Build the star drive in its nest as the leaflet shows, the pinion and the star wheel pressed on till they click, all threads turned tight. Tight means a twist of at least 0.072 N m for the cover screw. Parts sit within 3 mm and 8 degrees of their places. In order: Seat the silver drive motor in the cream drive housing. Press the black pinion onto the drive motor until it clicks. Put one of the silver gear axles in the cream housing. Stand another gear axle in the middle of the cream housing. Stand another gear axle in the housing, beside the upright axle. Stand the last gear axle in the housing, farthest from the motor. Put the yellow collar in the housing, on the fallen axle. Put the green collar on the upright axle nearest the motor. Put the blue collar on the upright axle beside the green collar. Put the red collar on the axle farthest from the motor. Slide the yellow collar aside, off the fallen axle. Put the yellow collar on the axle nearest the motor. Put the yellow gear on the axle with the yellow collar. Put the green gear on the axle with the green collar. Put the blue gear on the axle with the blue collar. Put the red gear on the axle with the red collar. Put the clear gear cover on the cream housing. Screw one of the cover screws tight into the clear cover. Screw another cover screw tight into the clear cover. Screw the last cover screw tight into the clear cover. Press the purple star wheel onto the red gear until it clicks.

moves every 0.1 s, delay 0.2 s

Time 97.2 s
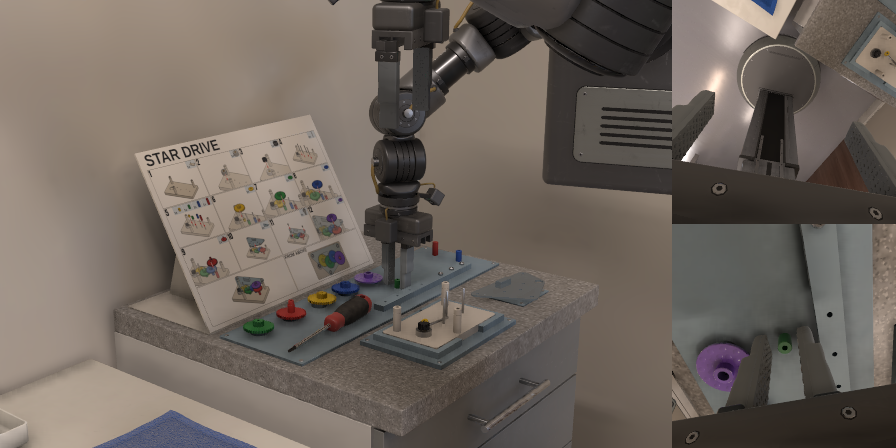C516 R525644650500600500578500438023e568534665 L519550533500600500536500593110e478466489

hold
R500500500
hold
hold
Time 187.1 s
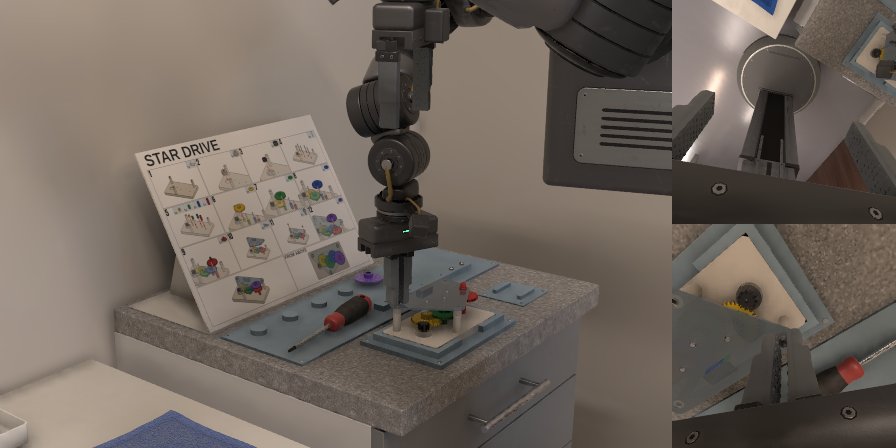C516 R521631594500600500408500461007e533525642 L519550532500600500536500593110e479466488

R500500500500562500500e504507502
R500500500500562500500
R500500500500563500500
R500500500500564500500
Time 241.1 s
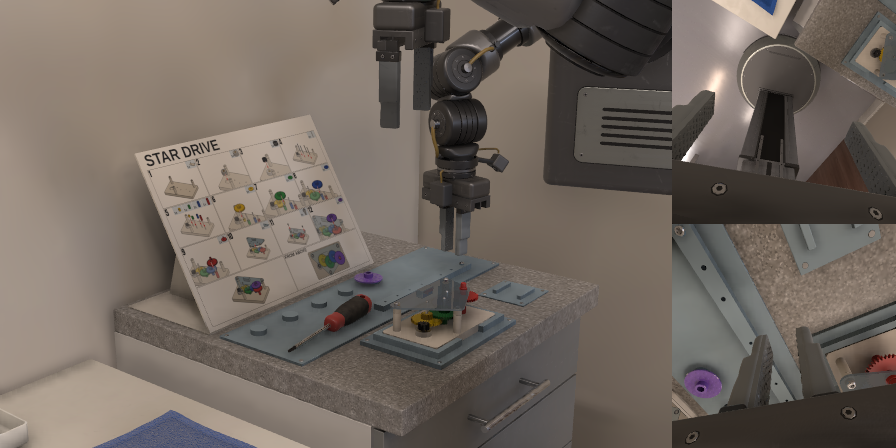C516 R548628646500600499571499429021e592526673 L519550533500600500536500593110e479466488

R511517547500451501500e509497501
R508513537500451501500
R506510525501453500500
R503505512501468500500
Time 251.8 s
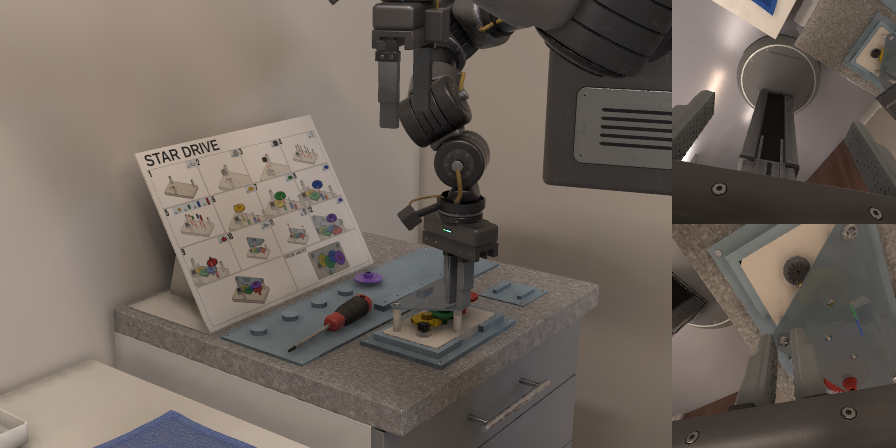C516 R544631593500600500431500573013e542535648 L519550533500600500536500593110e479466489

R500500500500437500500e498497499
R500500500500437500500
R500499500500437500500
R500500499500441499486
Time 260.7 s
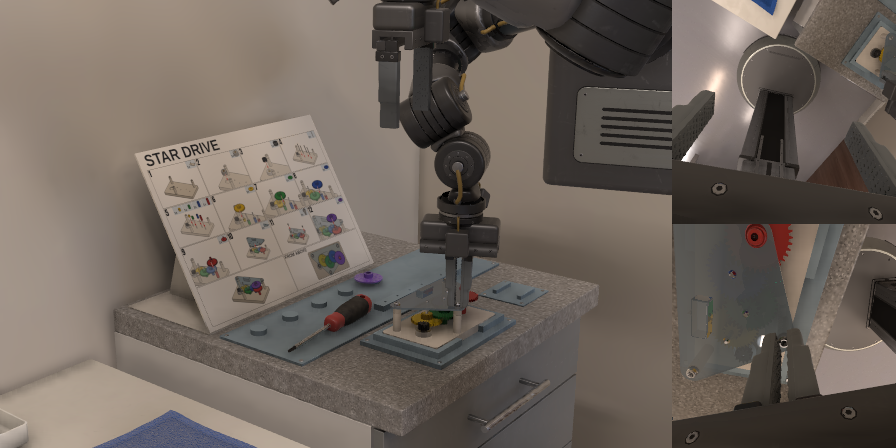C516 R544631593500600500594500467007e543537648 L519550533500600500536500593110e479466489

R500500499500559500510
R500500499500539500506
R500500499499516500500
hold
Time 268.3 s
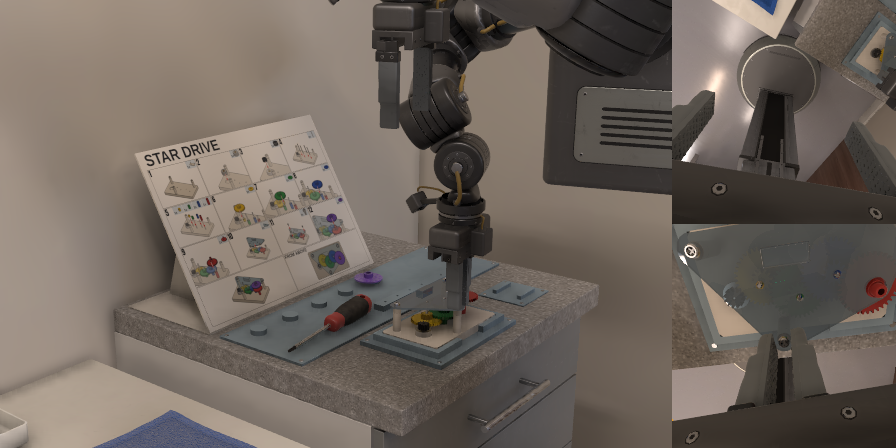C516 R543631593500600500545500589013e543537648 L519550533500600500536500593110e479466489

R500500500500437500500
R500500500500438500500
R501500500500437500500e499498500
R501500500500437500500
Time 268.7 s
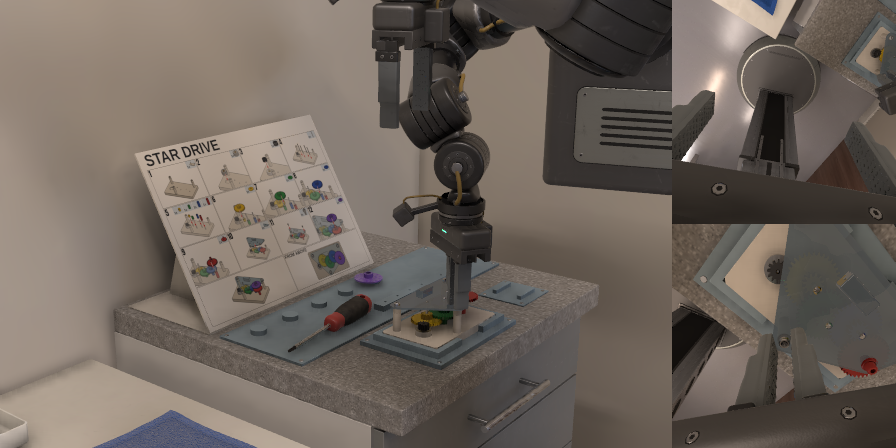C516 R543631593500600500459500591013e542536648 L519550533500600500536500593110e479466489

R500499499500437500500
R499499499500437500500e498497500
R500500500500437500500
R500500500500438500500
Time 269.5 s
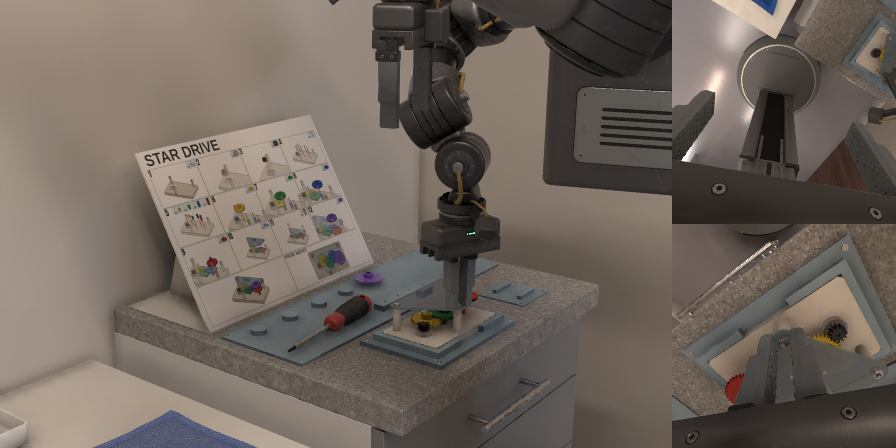C516 R544631593500600500419500441013e541535647 L519550533500600500536500593110e479466488

hold
hold
hold
R500500500500525500500
R500500500500549500500
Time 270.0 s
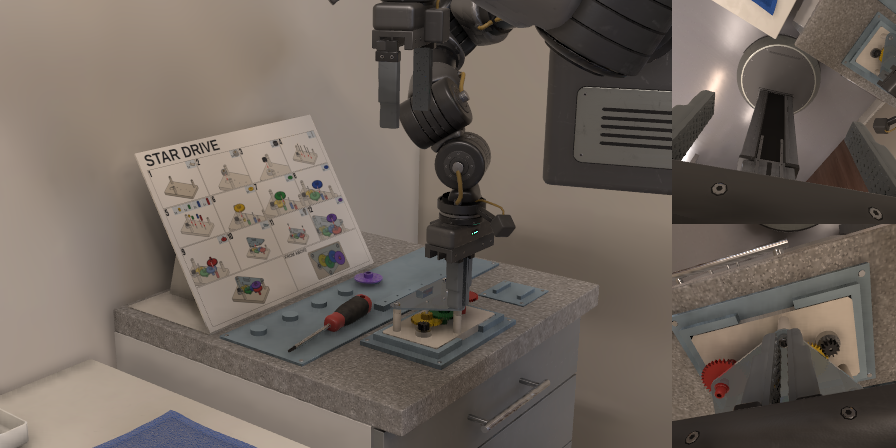C516 R544631592500600500435500424008e541534647 L519550533500600500536500593110e479466489

R500500500500561500500e500500500
R500500500500563500500
R500500500500563500500
R500500500500563500500
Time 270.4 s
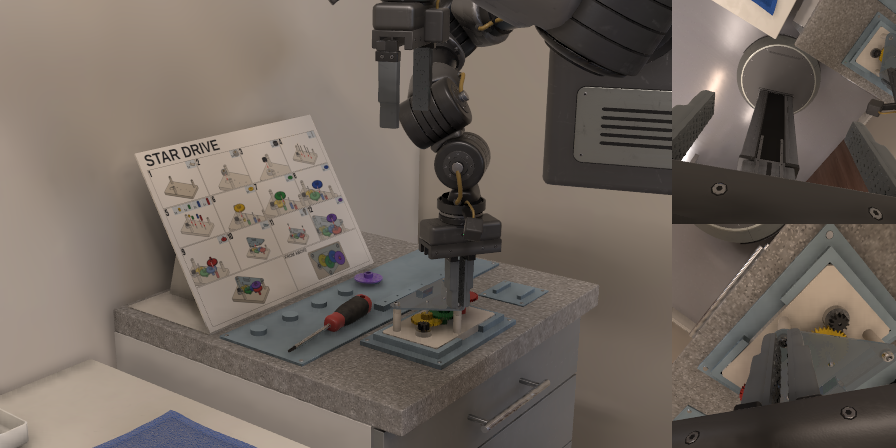C516 R544631593500600500402500480008e541535647 L519550533500600500536500593110e479466489

R500500500500563500500e501501500
R500500500500563500500
R500500499500562500500
R500500499500563500500e500501500
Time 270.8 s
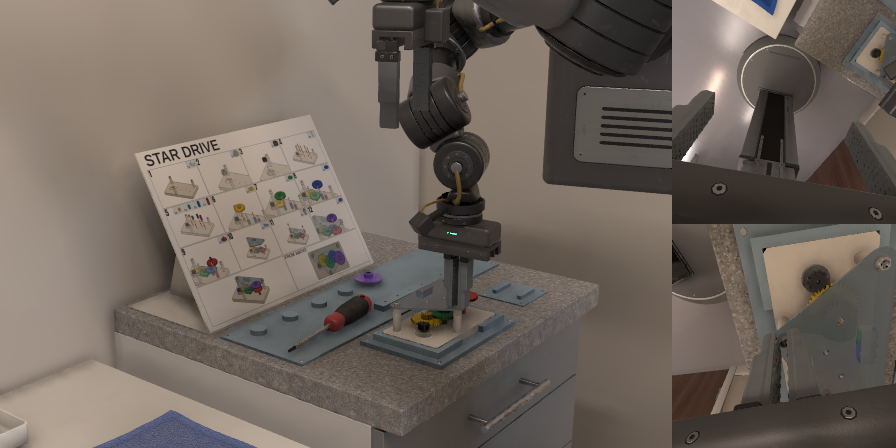C516 R543631593500600500423500564008e542535648 L519550533500600500536500593110e479466489

R500500500500563500500
R500500500500562500500
R500500500500562500500
R500500499501563500500e498501499
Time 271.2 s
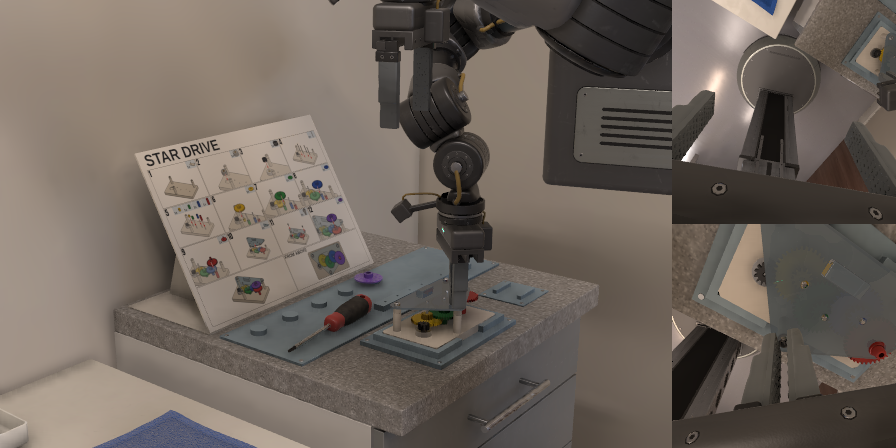C516 R543631593500600500501500600008e542536648 L519550533500600500536500593110e479466489

R500500499500563500500
R500500499500562500500
R500500499500563500500e501502500
R500500499500563500500
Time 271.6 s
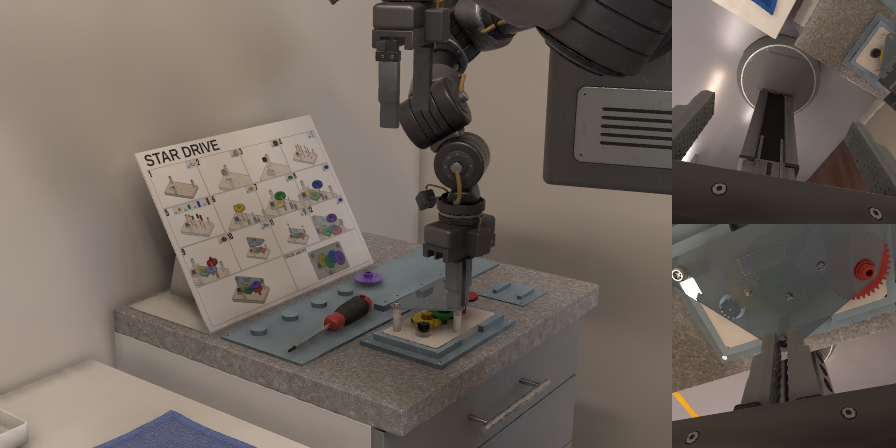C516 R543631593500600500578500562008e543537648 L519550533500600500536500593110e479466489

R500500499500562500500
R500500499500563500500e500501500
R500500499500564500500
R500500499500563500500
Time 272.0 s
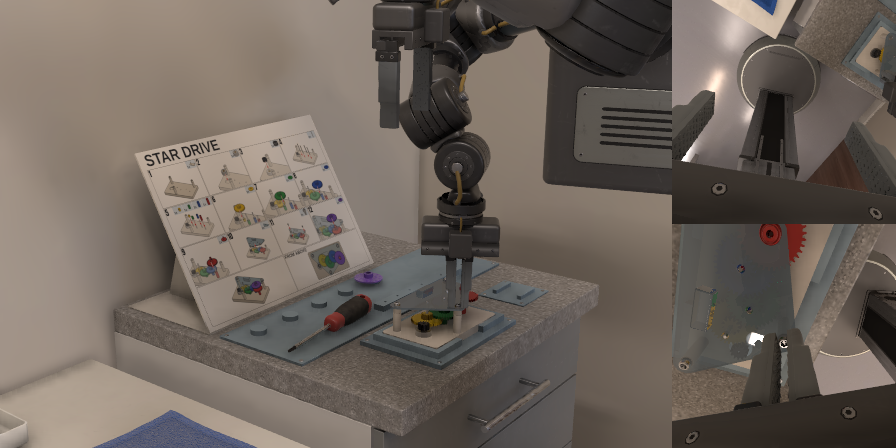C516 R544631593500600500598500479008e544538648 L519550533500600500536500593110e479466489

R500500499500563500500e501501501
R500500500500561500500
R500500500500548500500
R501500500500533500510
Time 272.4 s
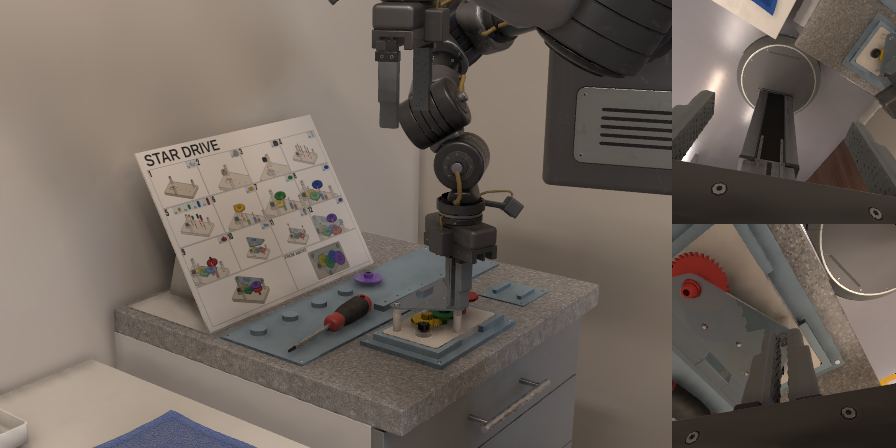C516 R543631592500600500545500411008e544538648 L519550533500600500536500593110e479466489

R501500500500517500506
hold
hold
hold
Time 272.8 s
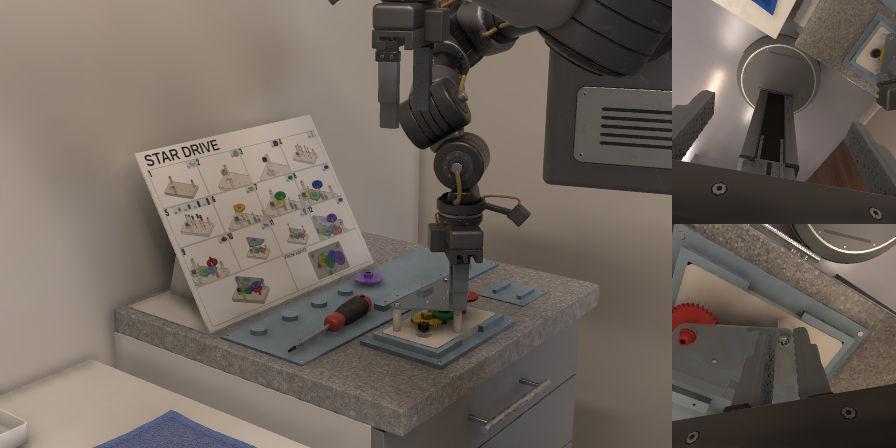C516 R544631593500600500505500400018e544539649 L519550533500600500536500593110e479466489

hold
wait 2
R500491500500496500515
R498482504500492500500
R491480517500489500500
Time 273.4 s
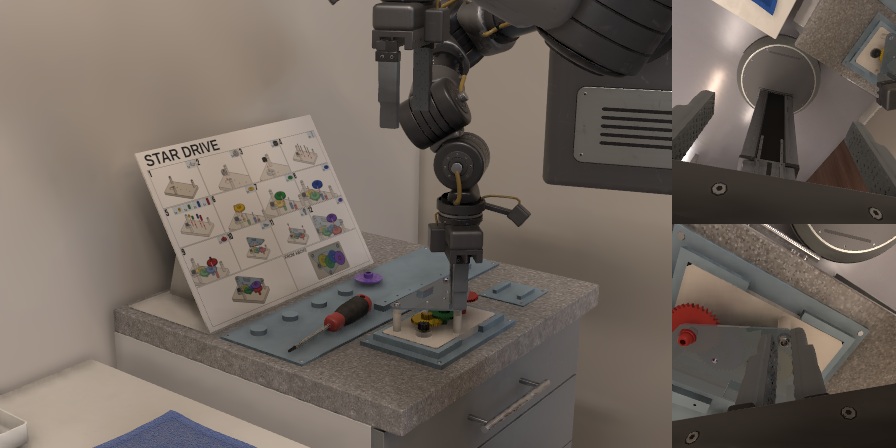C516 R544631593500600500506500400013e544539649 L519550533500600500536500593110e479466489

R484484532500487500500e521474525
R478494544500485500500e531479529
R475504551500483500500e534487526
R474510553500483500500e531492521
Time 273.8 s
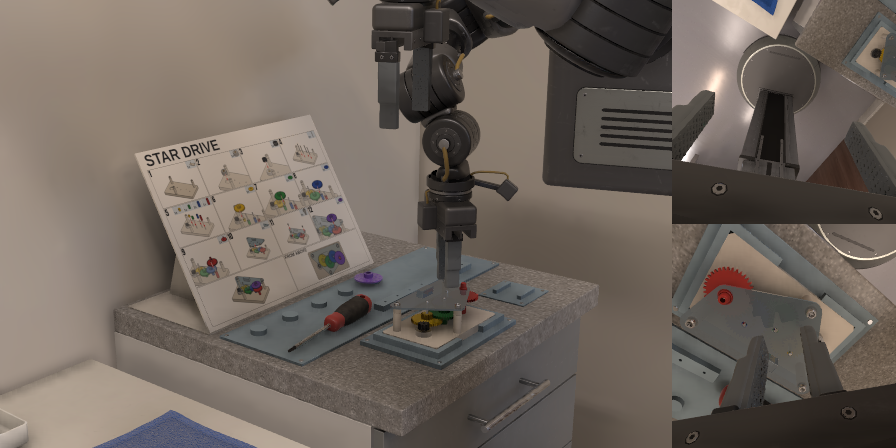C516 R539624601500600500523500403028e548531654 L519550532500600500536500593110e479466489

R474511552500482500500e525492517
R474510552500481501500
R473509552500481501500
R474509552501482500500
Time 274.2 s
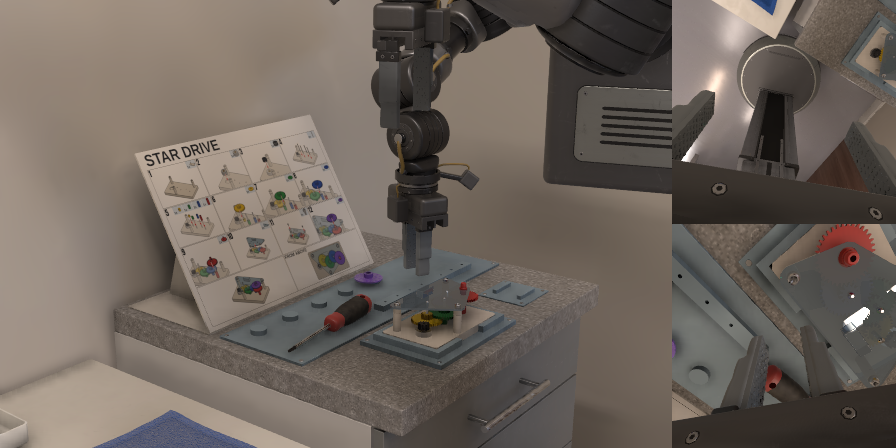C516 R529628623501600500546499411028e560527663 L519550533500600500536500593110e479466489

R474510551501483500500
R475510549500484501500
R477510546500485501500
R484513532501487500500
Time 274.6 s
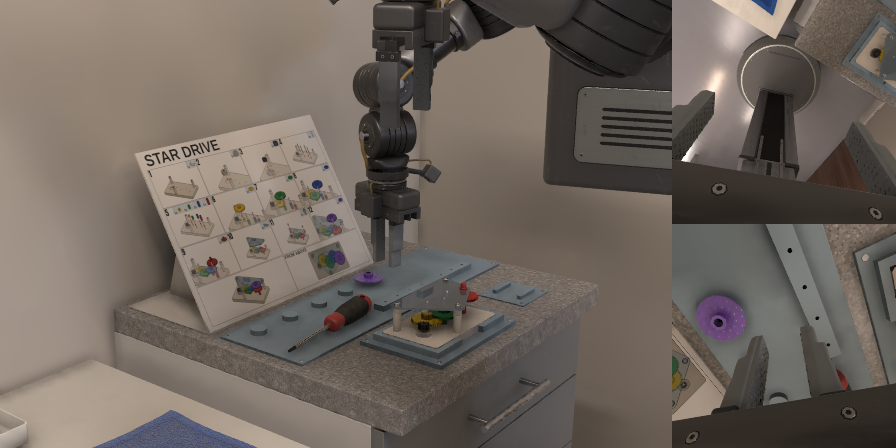C516 R518632644501600500566500425028e563526664 L519550533500600500536500593110e479466488

R492515516501490500500e489505493
R497511505501494500500
hold
hold
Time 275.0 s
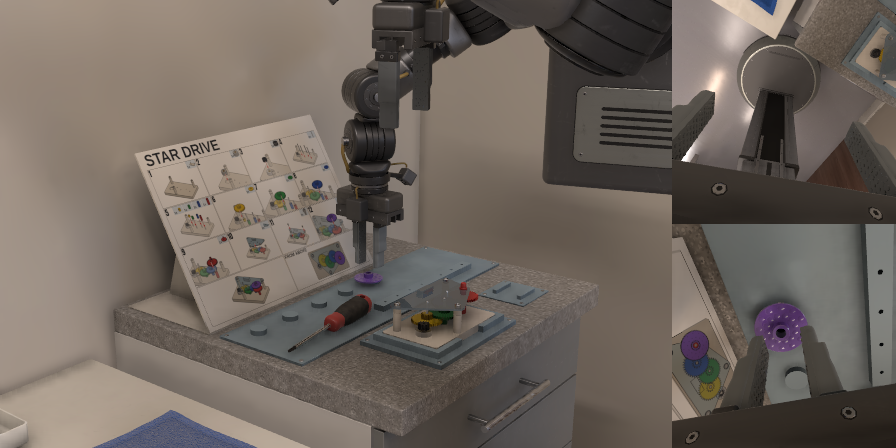C516 R513637656501600500578499437028e559528662 L519550533500600500536500593110e479466489

R500499499500500501500
hold
R500500500
R500501500
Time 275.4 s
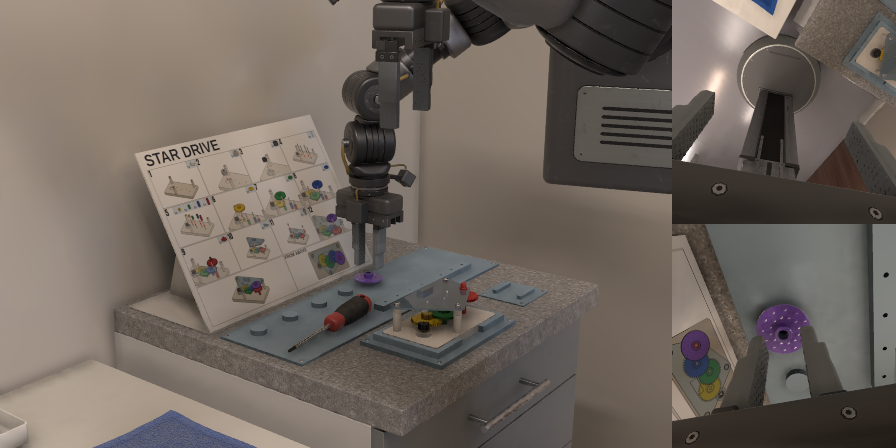C516 R513638656500600500578500438028e559528662 L519550533500600500536500593110e479466489

R500505500
R499508499
R500511500
R500510500
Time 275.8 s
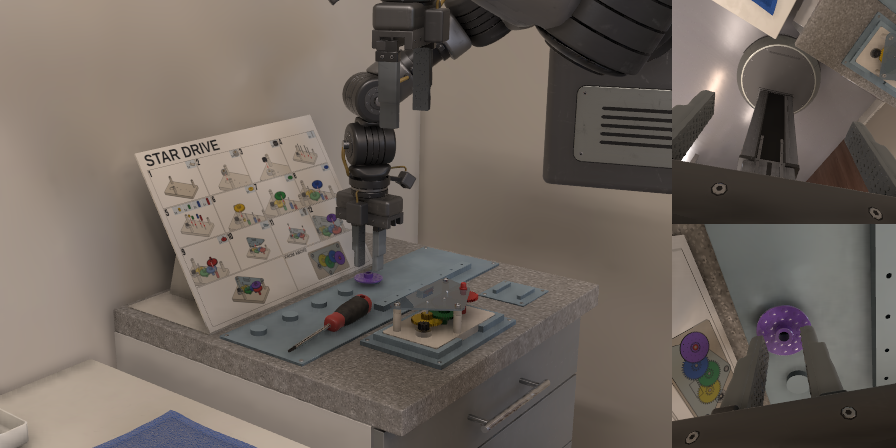C516 R512639656500600500578500438028e559528662 L519550532500600500536500593110e479466489

R501507500
hold
hold
R500499500500500500472
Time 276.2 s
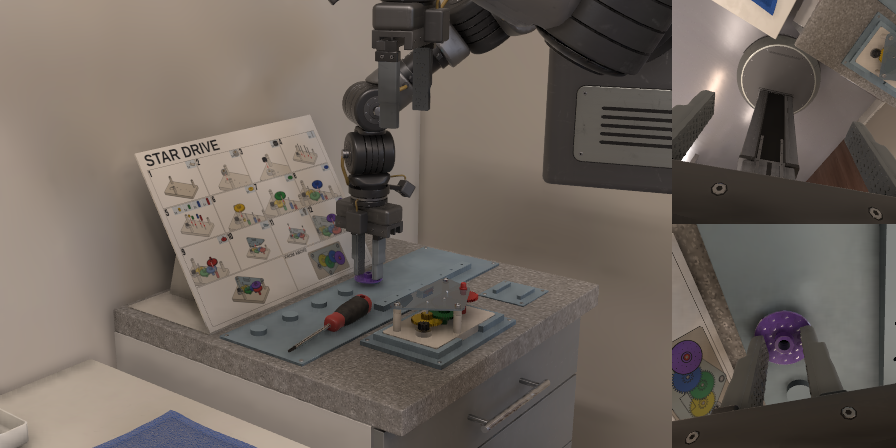C516 R512642656500600500578500438028e558531661 L519550533500600500536500593110e479466489

hold
hold
hold
hold
hold
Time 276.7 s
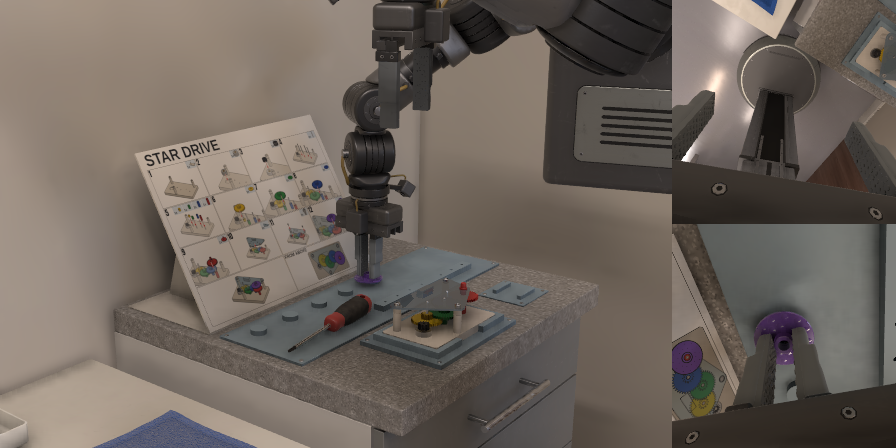C516 R512642656500600500578500438015e558531661 L519550533500600500536500593110e479466489

R501493498
R503485495
R509480485
R517481473
R524484464
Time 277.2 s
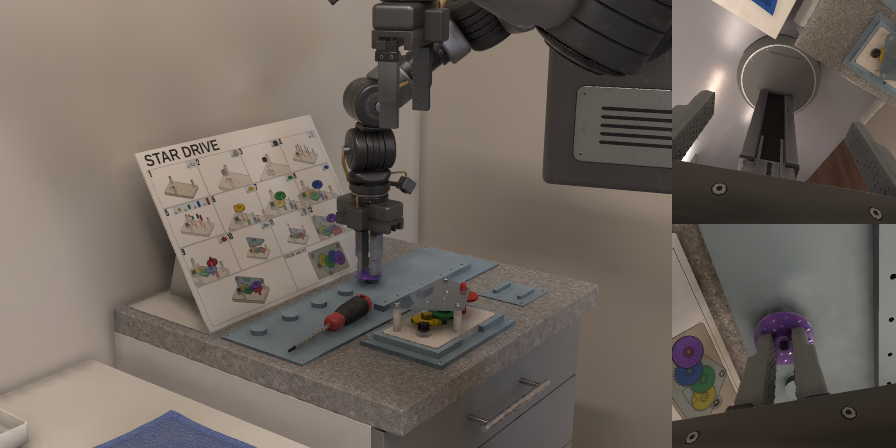C516 R513639655500600500578500438015e559529662 L519550533500600500536500593110e479466489

R527487459e509492506
R528488456
R529489455
R528489456
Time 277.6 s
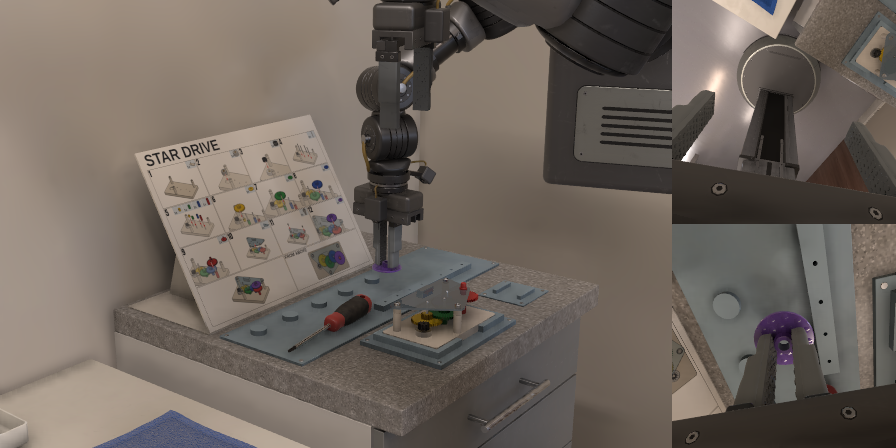C516 R521633642499600501578501438015e564525665 L519550533500600500536500593110e479466489

R528489456
R526489459
R524490463
R519493471e484500491
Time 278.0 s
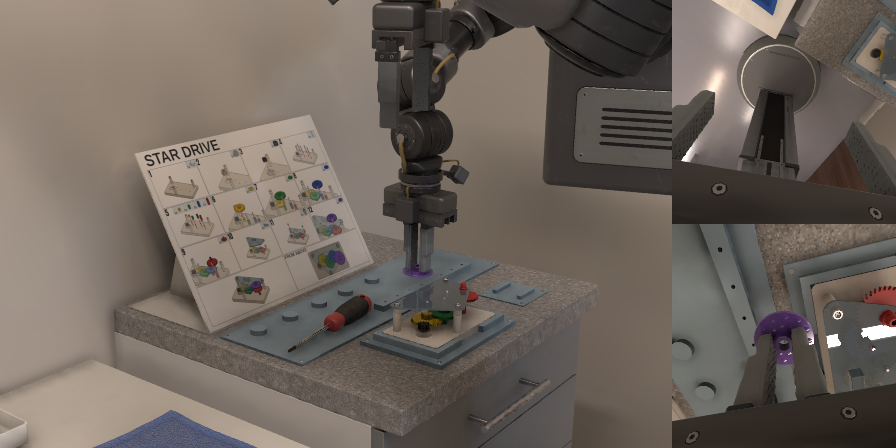C516 R533628624499600500578501438015e564525665 L519550533500600500536500593110e479466488

R513496480e486499492
R506498490e493500496
hold
hold
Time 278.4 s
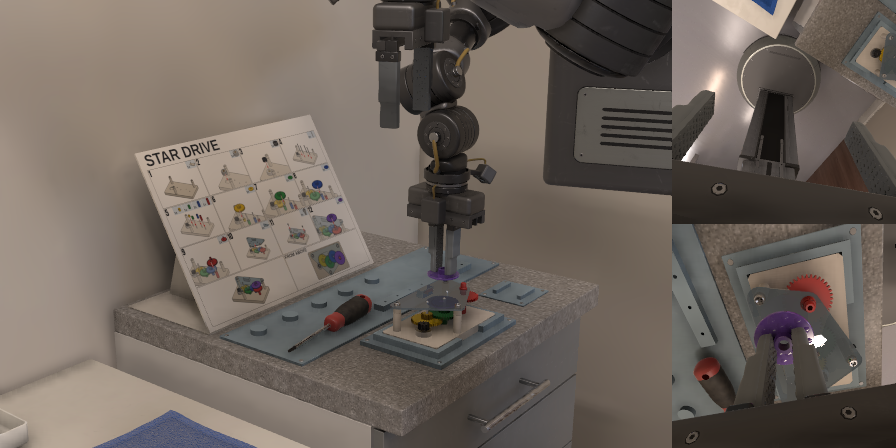C516 R540625611499600500578501438015e558526662 L519550532500600500536500593110e479466489

hold
R507500501
R514501501
R517503502
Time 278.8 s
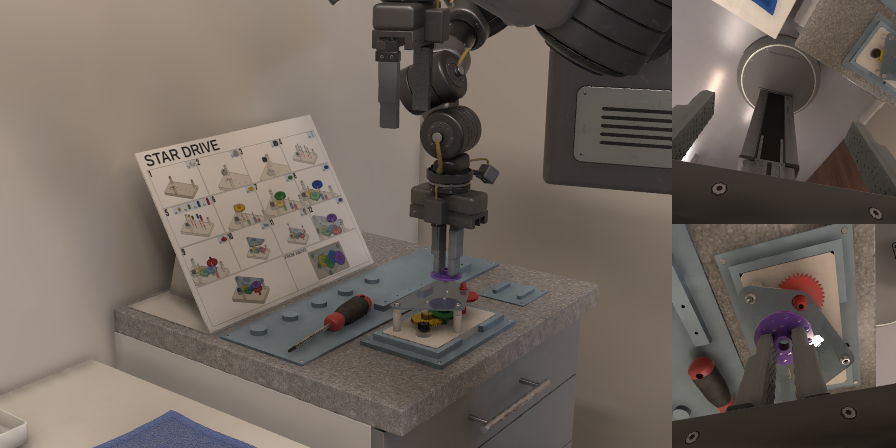C516 R541625611500600500578500438015e557526661 L519550533500600500536500593110e479466489

R515505502
R510506502
R504507501
R501508500
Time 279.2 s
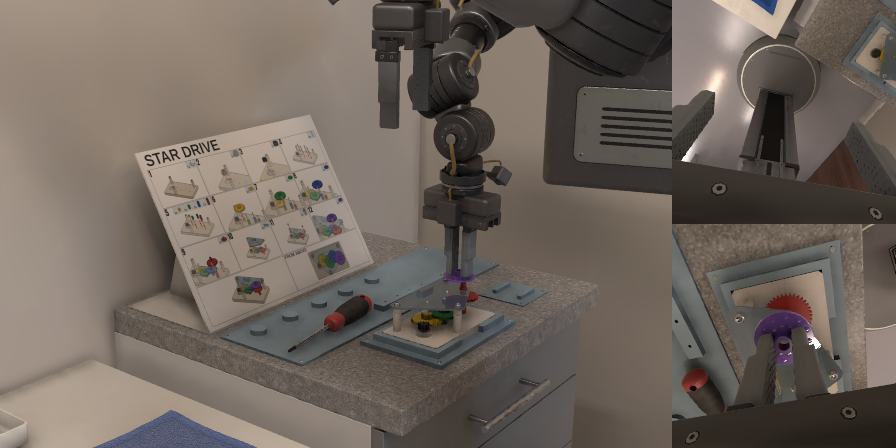C516 R547626611500600500578500438015e561527663 L519550532500600500536500593110e479466489

R500507499
hold
hold
hold
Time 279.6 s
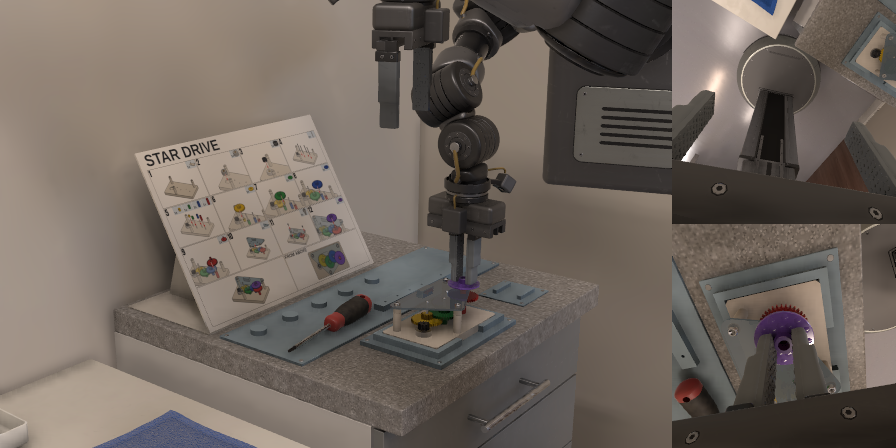C516 R548629611500600500578500438015e563530663 L519550533500600500536500593110e479466489

R500502500
R500505500
R500506500
R500508500
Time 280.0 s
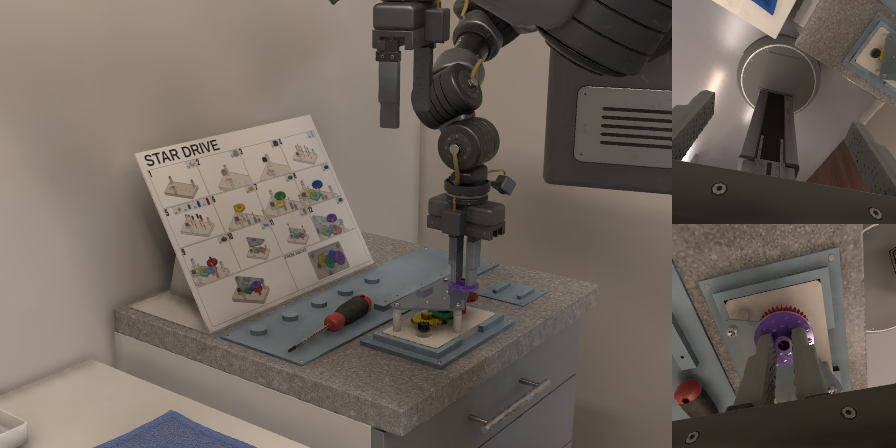C516 R548629611500600500578500438015e563530663 L519550533500600500536500593110e479466489

hold
hold
R500504501
R500502501
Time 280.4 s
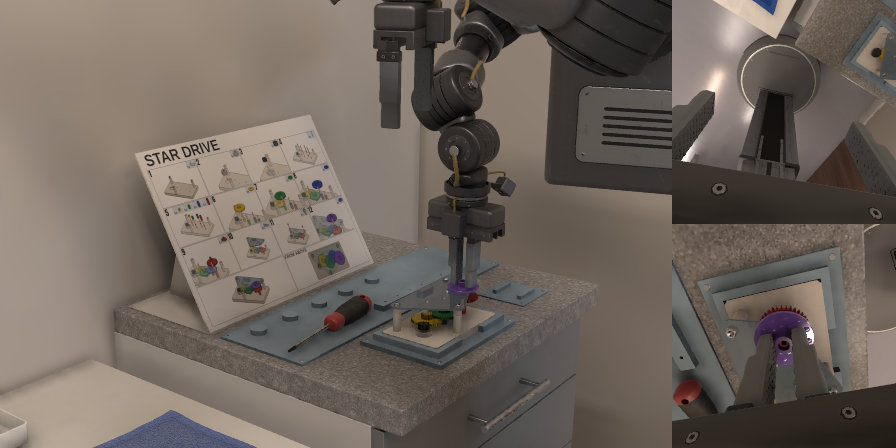C516 R548630611500600501578501438015e563531663 L519550532500600500536500593110e479466489

R501500500
R501498500
R501497500
R500498500
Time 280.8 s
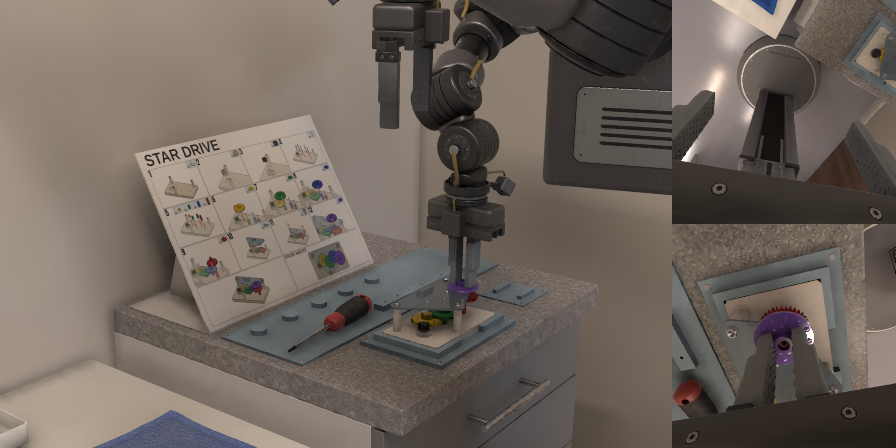C516 R548630611500600500578500438015e563531663 L519550533500600500536500593110e479466489

hold
hold
R500501500
R500502500500500500510
R500502500500500500508
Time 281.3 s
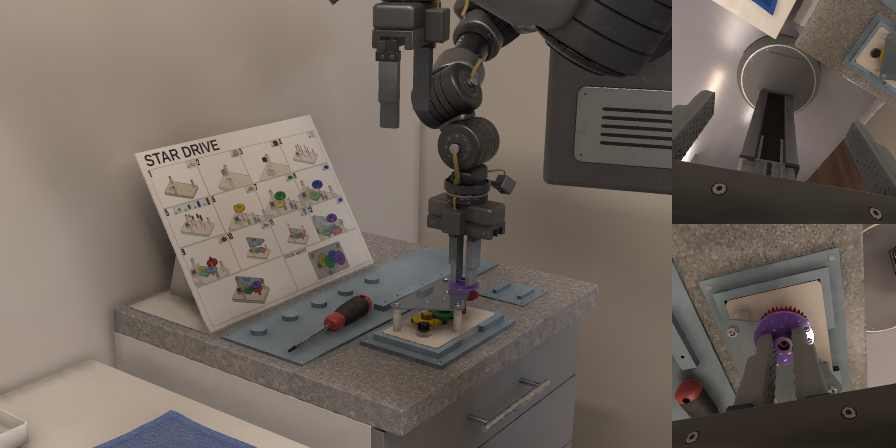C516 R548629611500600500578500438015e563530663 L519550532500600500536500593110e479466489

hold
hold
hold
hold
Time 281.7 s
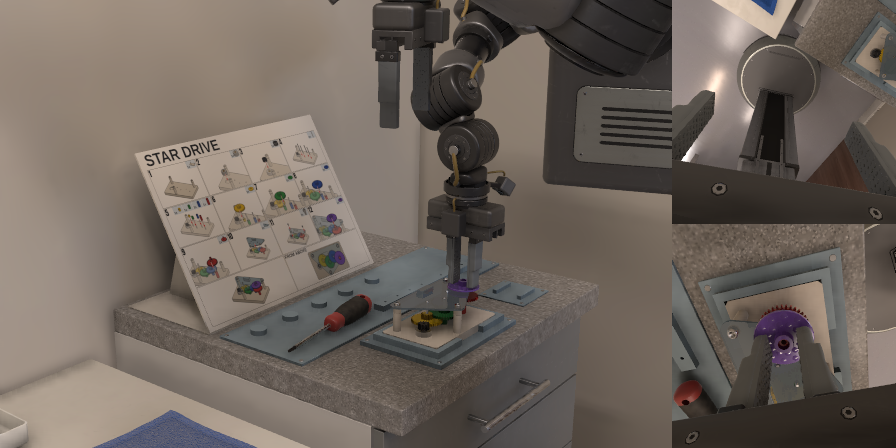C516 R548630612500600500578500438023e563531663 L519550533500600500536500593110e479466489

R500493500
R500485500500500500516
R500475500
R500467499500500500531e494473501
R500462499
